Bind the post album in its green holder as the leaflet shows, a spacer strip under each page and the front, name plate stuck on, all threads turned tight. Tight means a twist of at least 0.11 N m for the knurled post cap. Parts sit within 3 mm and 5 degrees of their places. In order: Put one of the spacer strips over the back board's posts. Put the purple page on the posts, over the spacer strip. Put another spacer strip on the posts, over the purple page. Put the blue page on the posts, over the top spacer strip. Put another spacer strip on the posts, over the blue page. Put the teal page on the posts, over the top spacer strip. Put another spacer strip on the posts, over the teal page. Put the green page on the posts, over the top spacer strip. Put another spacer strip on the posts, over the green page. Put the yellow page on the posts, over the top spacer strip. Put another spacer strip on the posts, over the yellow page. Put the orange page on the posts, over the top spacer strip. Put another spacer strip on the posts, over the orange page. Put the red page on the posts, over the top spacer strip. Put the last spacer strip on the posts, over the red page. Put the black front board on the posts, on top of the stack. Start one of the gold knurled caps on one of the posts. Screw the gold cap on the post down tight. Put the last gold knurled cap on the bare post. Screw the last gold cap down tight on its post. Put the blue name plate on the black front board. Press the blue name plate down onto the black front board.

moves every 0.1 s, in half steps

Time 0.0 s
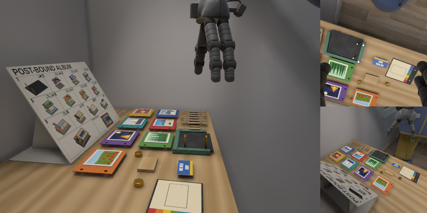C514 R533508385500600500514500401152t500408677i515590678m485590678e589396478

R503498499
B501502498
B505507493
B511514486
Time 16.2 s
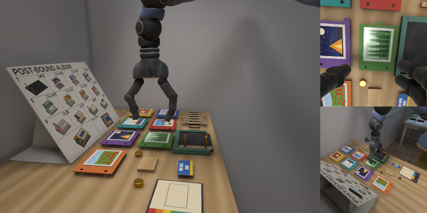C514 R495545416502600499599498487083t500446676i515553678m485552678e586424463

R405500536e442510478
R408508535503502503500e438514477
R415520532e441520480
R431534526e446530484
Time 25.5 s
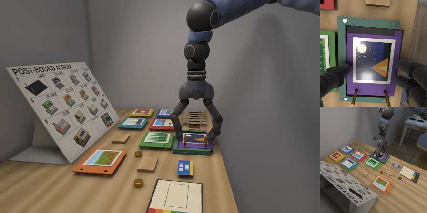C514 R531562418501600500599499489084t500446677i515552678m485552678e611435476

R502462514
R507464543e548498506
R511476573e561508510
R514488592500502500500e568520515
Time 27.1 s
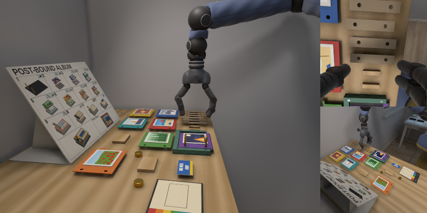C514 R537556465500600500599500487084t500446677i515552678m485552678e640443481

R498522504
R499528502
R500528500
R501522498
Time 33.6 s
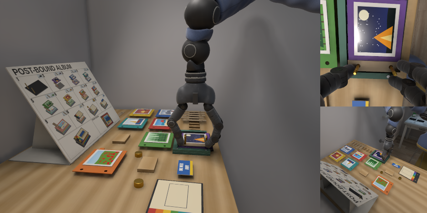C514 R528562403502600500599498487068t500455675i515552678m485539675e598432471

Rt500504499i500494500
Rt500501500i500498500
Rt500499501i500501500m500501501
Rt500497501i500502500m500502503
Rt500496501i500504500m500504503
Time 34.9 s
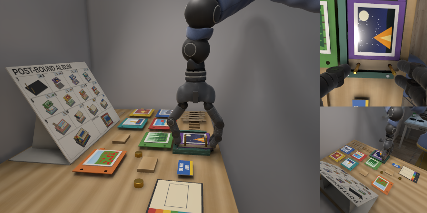C514 R528560403502600500599498486083t500446677i515553678m485552678e599431471

R495444531e544476500
R489450559
R486468586
R483486602
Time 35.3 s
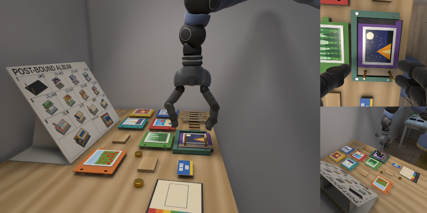C514 R526550415501600500599499487083t500446677i515552678m485552678e609428473

R480496607e543518517
R481498606502500501500e536514512
R481498606e530516511
R480498607e526518511
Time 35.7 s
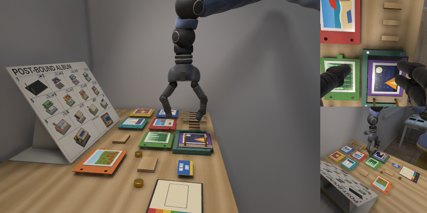C514 R522550435501600499599498487083t500446677i515552678m485552678e618431475

R480498607e520514509
R480498607e510514507
R482498608e506510505
R482498608504498502500
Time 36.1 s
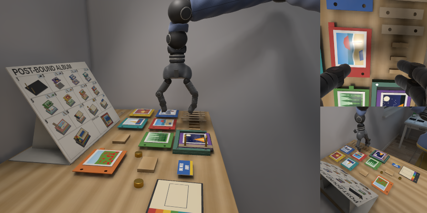C514 R517550462501600499599499487083t500446677i515552678m485552678e620434477

R480496607
R480498607
R480498607e478506499
R482500604502500501500e474506499
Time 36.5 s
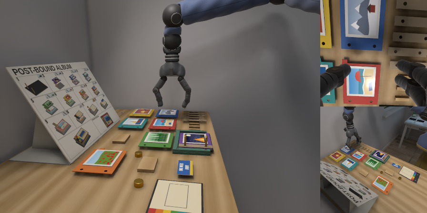C514 R513550485501600499599499488083t500446677i515552678m485552678e618435477

R483506597e470510500
R484516585e467516501
R489524563
R493524541e482530507
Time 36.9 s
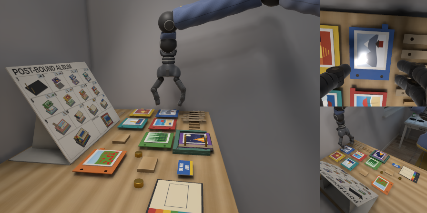C514 R510552503501600498599499488083t500446677i515552678m485552678e612437477

R496514518e488528508
R498504504
hold
hold
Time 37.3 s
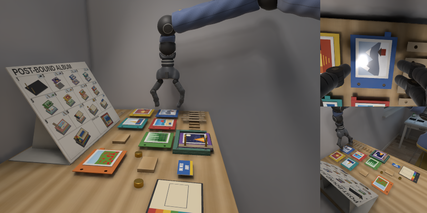C514 R509556507501600499599499488083t500446677i515552678m485552678e611440478

hold
hold
R502510496
R501522494501500503500
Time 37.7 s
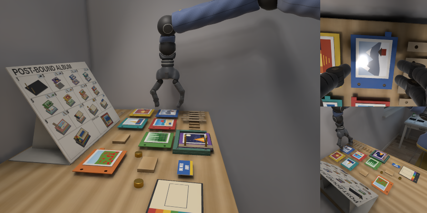C514 R509556507501600500599499488083t500446677i515552678m485552678e611440478

R501530494e501534512
R502528496e501542513
R501522498e498536510
R499514497
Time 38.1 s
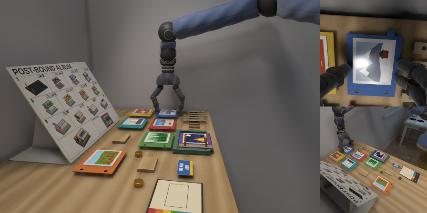C514 R509563506500600500599500488083t500446677i515552678m485552678e612447480

R502506496
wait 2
Rm500501500
Rt500504500i500496500m500496500
Rt500505500i500495500m500495500
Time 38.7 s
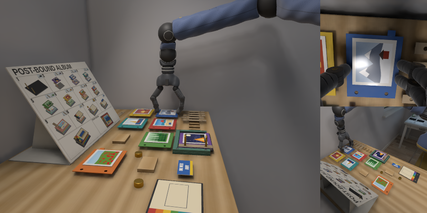C514 R509564506500600500599500488083t500446676i515552678m485552678e612447480

hold
Rt500505499i500495500m500495499
Rt500505498m500495499
R499502497t500505497i500495499
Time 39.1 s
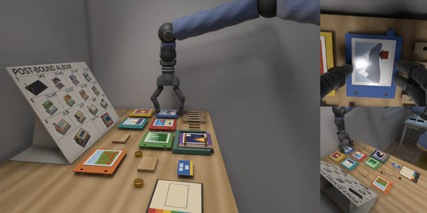C514 R510564506500600500599500488077t500451676i515551678m485549677e612447480

Rt500503500i500499500m500496500
Rt500506501i500496500m500493500
Rt500509501i500494501m500490500
Rt500510500i500493500m500489499
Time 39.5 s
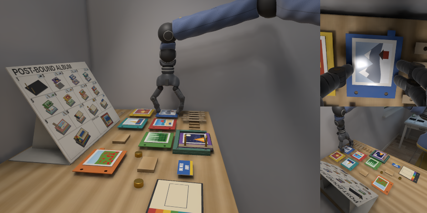C514 R509564506500600500599500488076t500452676i515551678m485550677e612447480

R502500496
R502492496t500509499
R502480496
R502464490
R505456478
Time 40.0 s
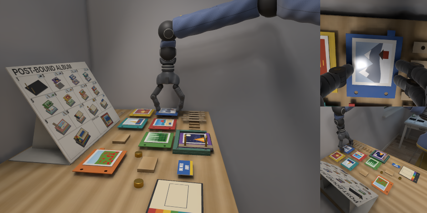C514 R509560506499600500599501488075t500452676i515549678m485549677e613446480

R512460459
R519472438
R523482420e523494502
R524488408e523494502
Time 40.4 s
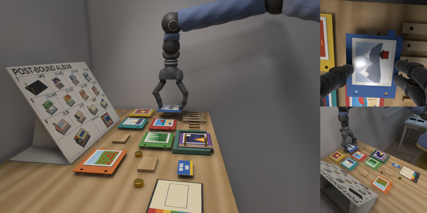C514 R513555494499600501599501488075t500452676i515549678m485549677e619443480

R524490401
R525492400
R528492399
R528492399
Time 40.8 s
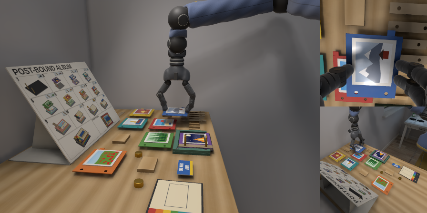C514 R518553473499600501599501487075t500452676i515549678m485549677e625443481

R528492399e507496499
R528492399e503492497
R526492398e499494497
R525492400e496496498
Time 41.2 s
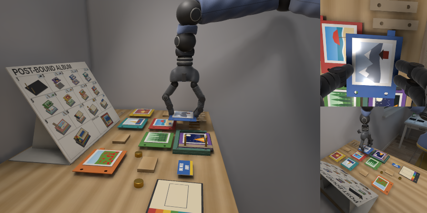C514 R524552452499600501599501487075t500452676i515549678m485549677e626441480

R525492406e493494497
R524494412
R522494422
R519494434
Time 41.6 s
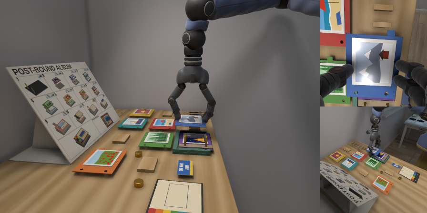C514 R529551434499600501599501487075t500452676i515549678m485549677e624439479

R515496447
R510496458
R505496474
hold
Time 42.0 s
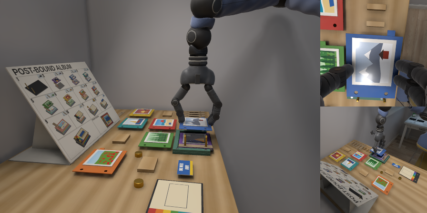C514 R532551425499600500599501487075t500452676i515549678m485549677e622438479

hold
hold
R499498487
R498498475501498498500
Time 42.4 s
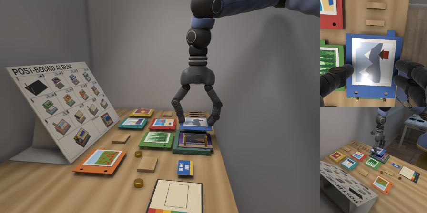C514 R532551425499600500599501487075t500452676i515549678m485549677e621438479

R496498470502498496500e473488492
R495498472e475486491
R497498477499500497500e484496497
R499498482
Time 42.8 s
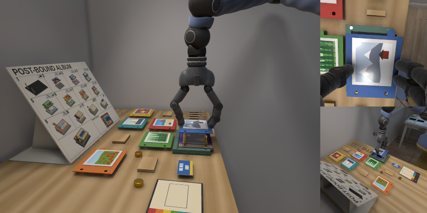C514 R531551419501600500599499488075t500452676i515549678m485549677e616435477

R500500489
R501502494
R502504496
R501506498
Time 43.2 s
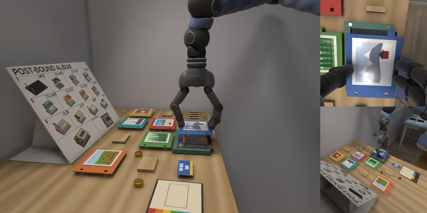C514 R531552418502600500599498488075t500452676i515549678m485549677e614436477

R501506498
R500506496
R500506496
R501508498
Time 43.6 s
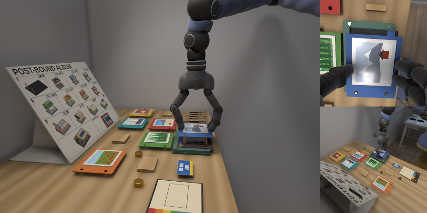C514 R531554418502600500599498488075t500452676i515549678m485549677e614437477

hold
hold
hold
hold
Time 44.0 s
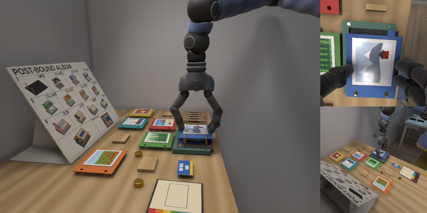C514 R531555418502600500599498488075t500452676i515549678m485549677e614437477

R500512496
R502526496
R501530498
R501522498
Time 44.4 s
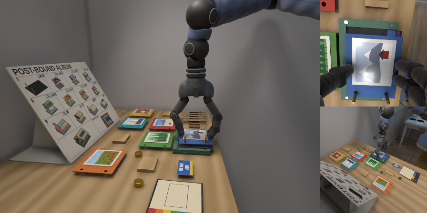C514 R531560418502600500599498488075t500452676i515549678m485549677e612440478

R502510496
hold
R501498498
hold
